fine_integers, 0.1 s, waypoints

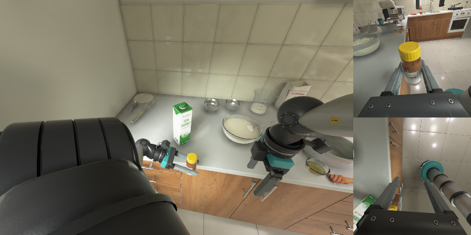R 354 99 1087, 0 0 -100, -72 -69 0, 70. L 293 272 965, 66 -67 -33, -72 -70 -1, 42. Camera 59 71 1462, 45 64 -62, 82 -57 0
35426,9858,108670,-28895,12262,-34,7000,29327,27162,96546,20744,-8812,14736,4179

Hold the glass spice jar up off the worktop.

35411,9851,108671,-28920,12182,25,7000,31936,18063,96696,18821,-10984,13376,3221
